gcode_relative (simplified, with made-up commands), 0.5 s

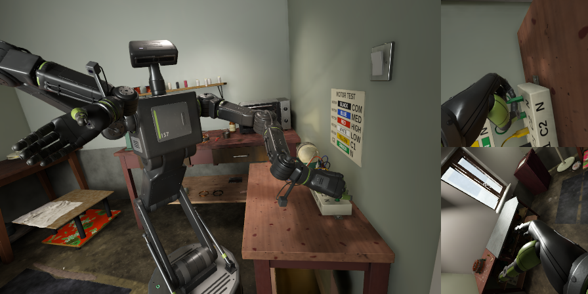R 407 -403 402, 89 -44 -13, -46 -84 -28, 96, tips 15 -12 123, 21 106 124, 4 106 125, -13 107 122, -28 104 102. L 650 264 56, 4 81 -59, -100 3 -2, 1, tips 16 -35 106, 18 -57 108, 6 -45 63, -10 -43 56, -22 -42 51. Base. Camera 908 -408 449, -76 59 -27, 64 76 -13

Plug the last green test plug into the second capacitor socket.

T1 G91 G1 X2.1 Y0.4 Z-0.6
T2 G91 G1 X1.3 Y-1.6 Z11.3 A0.0 B0.0 C0.0 S0.0
